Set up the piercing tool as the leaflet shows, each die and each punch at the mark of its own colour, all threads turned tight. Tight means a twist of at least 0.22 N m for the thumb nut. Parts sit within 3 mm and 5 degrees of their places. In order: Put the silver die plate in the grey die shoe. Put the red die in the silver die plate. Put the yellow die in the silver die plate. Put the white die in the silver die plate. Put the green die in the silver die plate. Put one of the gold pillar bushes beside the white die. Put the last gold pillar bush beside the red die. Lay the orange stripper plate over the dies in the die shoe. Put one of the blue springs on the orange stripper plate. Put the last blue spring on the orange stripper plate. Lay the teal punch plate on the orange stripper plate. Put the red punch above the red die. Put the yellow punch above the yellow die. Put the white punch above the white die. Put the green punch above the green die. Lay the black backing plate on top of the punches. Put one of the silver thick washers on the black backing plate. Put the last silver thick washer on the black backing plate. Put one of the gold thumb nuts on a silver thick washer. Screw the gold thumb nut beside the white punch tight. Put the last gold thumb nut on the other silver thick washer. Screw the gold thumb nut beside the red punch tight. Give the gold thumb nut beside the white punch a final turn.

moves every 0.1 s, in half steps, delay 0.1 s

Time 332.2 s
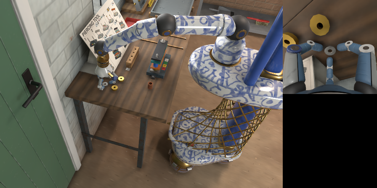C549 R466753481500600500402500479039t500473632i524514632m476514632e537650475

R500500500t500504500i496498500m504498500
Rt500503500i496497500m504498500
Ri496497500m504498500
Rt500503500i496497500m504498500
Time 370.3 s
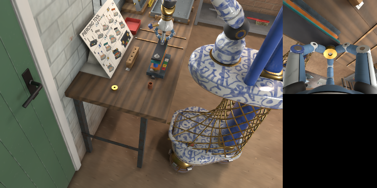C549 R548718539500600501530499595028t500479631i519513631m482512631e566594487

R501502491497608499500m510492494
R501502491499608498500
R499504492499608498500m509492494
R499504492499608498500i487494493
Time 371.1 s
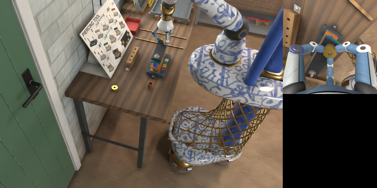C549 R548718539500600500592500462027t500477631i520511631m484511631e555606474

R501504493499526498500t500501500i500500501m500501500
R500504496499506498500t500499500i501501500m499501500
R502504495499494498500t500499500i501502500m498501500
R502502495500454500500t500498500i501502500m497501500
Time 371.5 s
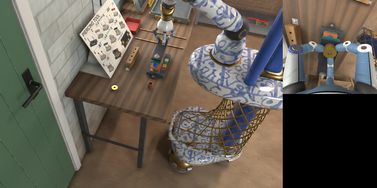C549 R548718538500600500582500443031t500475632i523511632m483512631e554608472

R501502497501410502500t500498500i501502500m497502500e514478518
R502500499501392502500
R500500500500392500500
R500498500500392500500i501500499
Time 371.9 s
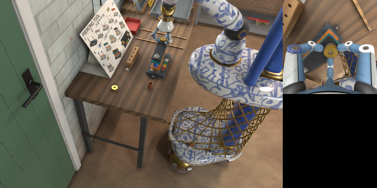C549 R548718538500600500600500505037t500473632i524514632m480513631e557604475

R500498500501390502500i500499499e522472527
R500498500501390502500
R498498501501392502500
R498498501501392502500
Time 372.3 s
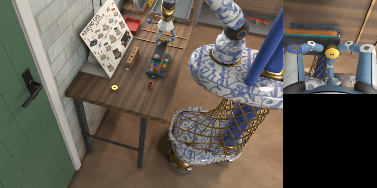C549 R548718538500600501563500578038t500473632i525514632m480514631e562598481

R501498502501392502500
R501500502501392502500i499499500
R500500500501392502500i498499500e520484526
R500498500502392499500
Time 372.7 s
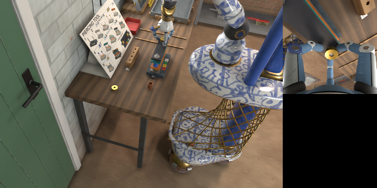C549 R548719538499600500485499599037t500473632i524513631m479514631e567593490

R498498501502392499500m502500499
R498500501501392502500
R500500500500392500500m504500498
R500498500500392500500m504499498
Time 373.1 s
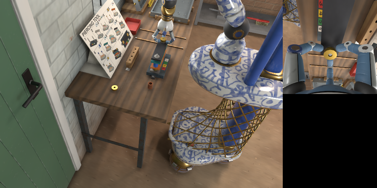C549 R548719538499600501417499555037t500473632i523513631m478514632e572590496

R500498500500392500500m504499498
R500498500501392502500
R500498500503392501500m504499499
R502500499502392499500
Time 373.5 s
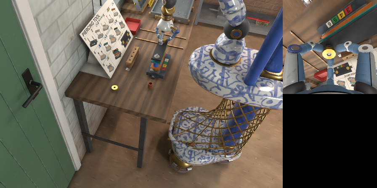C549 R548718538499600500403499475036t500473632i523513631m480514631e577588503

R502500499502392499500
R500500500500394500500m502499499e515498520
R501498502500394500500
R501498502500392500500
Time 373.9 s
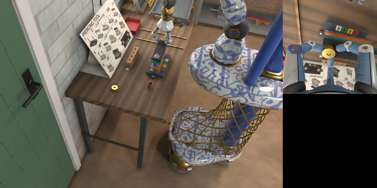C549 R548719538500600500453500412035t500473632i523513631m481514630e580587508

R501500502503392501500t500503501i499500501m498499502
R500500500503392501500t500505501i497499501m497499502
R502500499500400500500t500505501m497500502
R500500500500438500500t500499500i496498501m498500501
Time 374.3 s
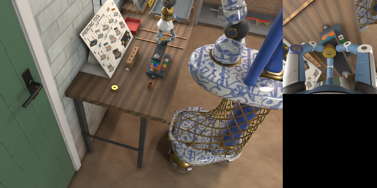C549 R548718538500600500533500406033t500475633i521512632m479513632e584587513

Ri496498500
R501500497500498500500t500502498i498499499m502498499
Rt500506497i494497496m507496497
R500500500500508500500t500509496i491495494m510494494
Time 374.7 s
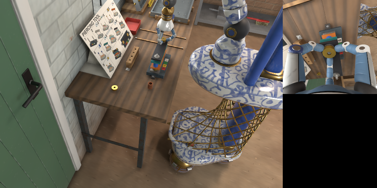C549 R548719538500600500550500413031t500475632i519511632m479512632e586587515

R499498498500542500500t500505498i496498497m504498498
R499498498500578500500t500505498i495497497m504497498e484498476
R499498498500594500500t500506497i493497496m505497497
R499500498500598500500t500507496i492496495m507496496
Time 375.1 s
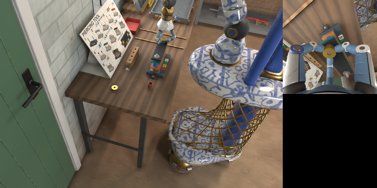C549 R548719538500600500512500401029t500476632i519511632m481511631e584587513

R501500497498598501500t500508496i491495494m508495495
R500498496497598499500t500509496i490494494m509494495
R500500496499596498500t500509495i490494494m510494494
R500500496500596500500e479504472
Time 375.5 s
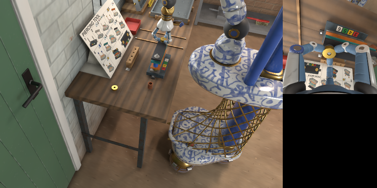C549 R548719538500600500441500419028t500477632i518510631m481511631e581587508

R500500496500598500500
R500500496497598499500
R500500496497598499500
R500500496499598498500
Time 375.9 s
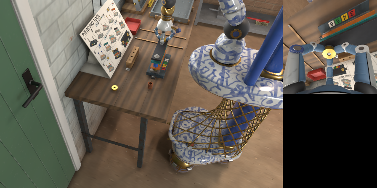C549 R548719538500600500402500480027t500477632i517511631m481511631e577588503

R500500494500596500500
R500500494500596500500e481508469
R501500493499598498500
R500500494499598498500
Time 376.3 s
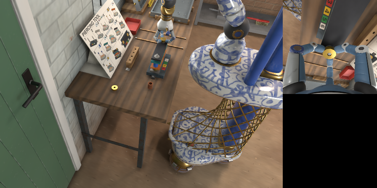C549 R548719539500600500414500552028t500478631i517511631m480511631e573589498

R500502494497598499500
R500502494498592501500t500506497i494494496m509495495
R500500494500560500500t500502500i498498499m503498499
R500500494499526498500t500499500i499500500m500499500e490506482
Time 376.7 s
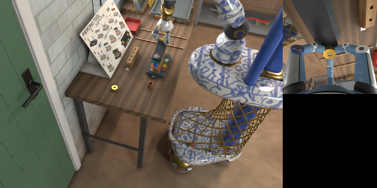C549 R548718539500600500470500595028t500478632i518512632m480513631e568592492

R500502494t500498500i500500499m499499500
R502502495500494500500t500497500i501500500m499499500
R503502497501454502500t500497500i502500500m499499500
R501500497501412502500t500496500i503501500m498499500
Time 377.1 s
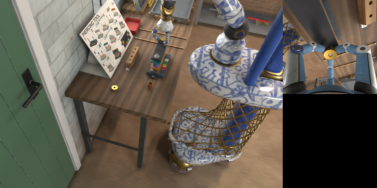C549 R548719538500600500466500594033t500476632i519513632m478515632e568592491

R500498500500394500500
R498498501503392501500m499500499
R500500500501392502500m500500499
R500498500500398500500
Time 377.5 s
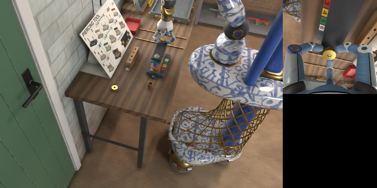C549 R548719538500600500409500541038t500473632i521514632m475514632e573589497

R501498502500438500500
R500500500500480500500i501500500m501500500
Rt500500501i502500501m501500501
hold
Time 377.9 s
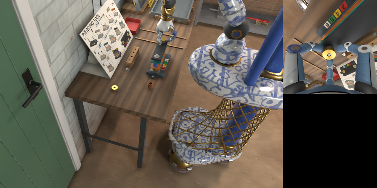C549 R548719538500600500400500504038t500472632i522514632m476514631e575588501

R500496500
R500482500i501500500
R499468498t500497500i503501500m498501500
R488462486500494500500i504501500m497502500e516486472
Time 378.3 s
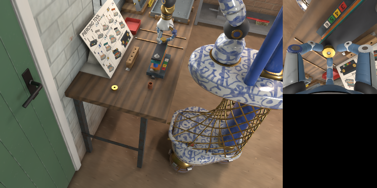C549 R548716538500600500400500504039t500472633i523514633m476514632e576588500

R471466471500488500500t500497500i503501500
R451486451500486500500
R436506436500486500500
R427516429500486500500
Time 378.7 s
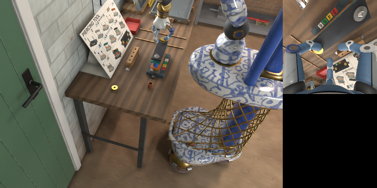C549 R539711530500600500400500496046t500469633i527515633m473516632e578586494

R427518429500486500500
R429516428500484500500
R429516428500484500500
R429516428499486503500
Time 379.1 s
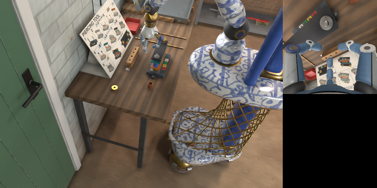C549 R523715514501600500401501484046t500469633i527515633m473516632e570590487

R429516430499486503500
R429516430498484501500
R429516430498484501500e465538463
R428516431501486502500
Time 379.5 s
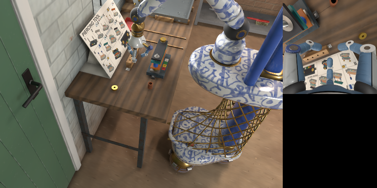C549 R507719498501600500404501473046t500469633i527515633m473516632e562597480

R428516431501486502500
R430520432499484503500
R431528434499484503500
R438546439499482503500
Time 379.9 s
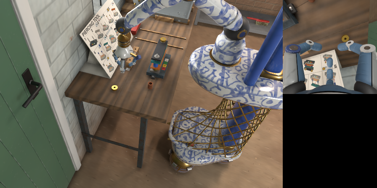C549 R491723483501600501408501462046t500469633i527515633m473516632e554608472

R449564450498482501500
R465572467499484503500
R479572481499488503500
R491558493499492503500
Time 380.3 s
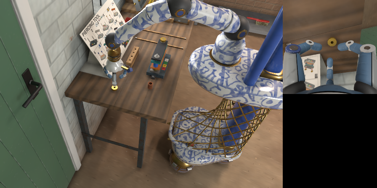C549 R481737473501600500413501450046t500469633i527515633m473516632e546623468

R496540500499494503500
R500520500
R501506502
R501498502500500500500
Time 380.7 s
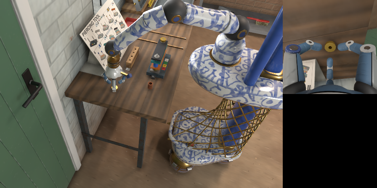C549 R480745472500600500415500447046t500469633i527515633m473516632e543630469

hold
hold
R500500500
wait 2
R500514500
R499528498t500501500i497499500m502499500
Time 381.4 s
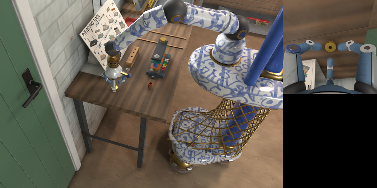C549 R480745472500600500415500447046t500469633i527515633m473516632e543630469

R499530498t500503500i495498500m504498500
R500526500
R500514500t500503500i496497500m504497500
Rt500505500i496497500m504497500
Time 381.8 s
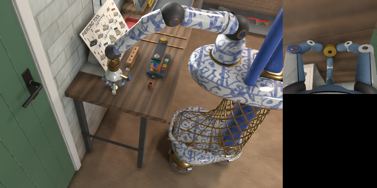C549 R480751472500600500415500447039t500471632i523514633m476514632e542635469

R500500500t500505500i496497500m504497500
Rt500504500i495497500m504498500
Rt500498500i499500500m504498500
R501496502t500500499i497498498m503499498
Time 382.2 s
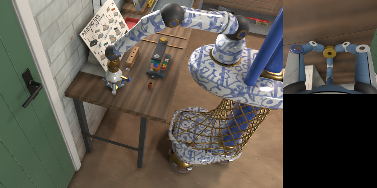C549 R480752472500600500415500447030t500476633i520511633m480511633e541635469

R501482502t500504497i494496495m506497496
R503464501i493496496
R511442506t500504498
R521426513m505497497e525436498
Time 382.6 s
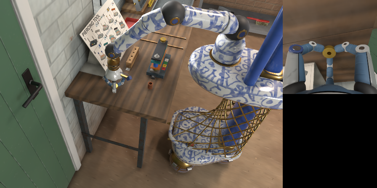C549 R480748472500600500415500447029t500476632i519510632m481511632e542632469

R541426526t500504498i493497496m506497496
R561434537t500505498i492496495m507496496
R573444545
R577452550501498497500
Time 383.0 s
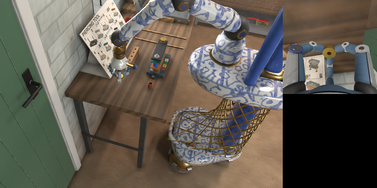C549 R489732478499600500415499447028t500476632i518510632m481510631e550615470

R580456551
R582458550
R580458551
R580456551
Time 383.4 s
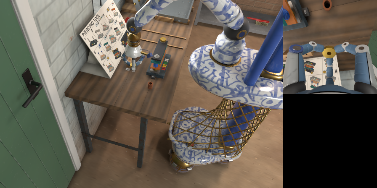C549 R509721490499600500415499447028t500476632i518510632m481510631e564596478

R581456553
R580458551
R574462547
R565468540
